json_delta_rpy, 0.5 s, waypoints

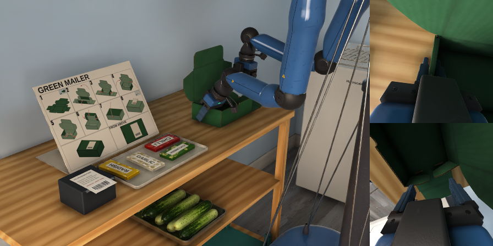R 499 -119 99, 10 0 -99, 98 -19 10, 84. L 532 121 25, 55 8 -83, -1 -100 -10, 17. Base. Camera -524 1486 731, 59 -70 -39, -77 -64 0

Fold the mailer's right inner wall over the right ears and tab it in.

{"right": {"position": {"x": 6.0, "y": -98.3, "z": -16.6}, "rotation": {"roll": 4.3, "pitch": 1.5, "yaw": -51.7}, "grip": 0.08}, "left": {"position": {"x": 1.4, "y": -1.1, "z": -9.4}, "rotation": {"roll": 2.1, "pitch": 0.0, "yaw": 0.0}, "grip": 0.10}}
